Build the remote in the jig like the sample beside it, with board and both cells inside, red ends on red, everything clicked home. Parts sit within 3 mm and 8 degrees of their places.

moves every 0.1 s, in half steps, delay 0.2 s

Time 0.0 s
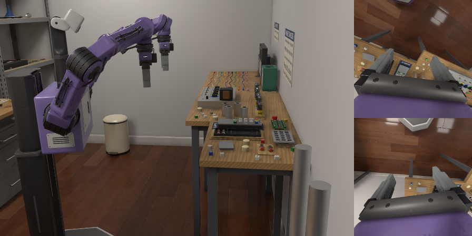C517 R464574611500600500489500599094e421542543 L480572698500600500489500599094e405542726

hold
R500494500 L500494500
R500482500e500482500 L500482500e500482500
R500464500e500464500 L500464500e500464500
R500444500e498448500 L500444500e500448498
R498434500e498440502 L498434500e501440494
R498434500e498440502 L498434500e499440496
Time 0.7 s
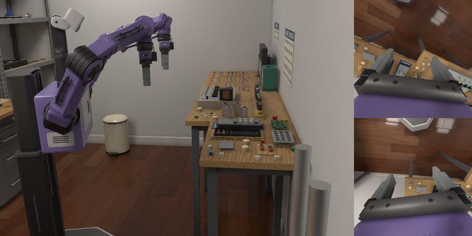C517 R465572611500600500489500599094e421540543 L480570698500600500489500599094e405540726

R500436500e498440502 L500436500e499440496
R500442500e500442500 L500442500e500442500
R500446500e500444498 L500446500e500444502
R500456500e503448495 L500456500e500448508
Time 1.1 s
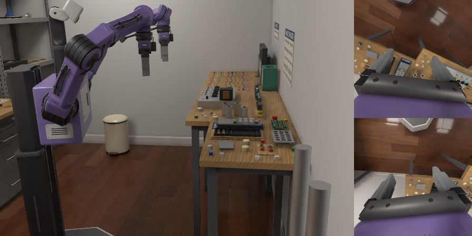C517 R464562611500600500489500599094e421531543 L480560698500600500489500599094e405530725

Re503464495 Le500464508
hold
hold
hold
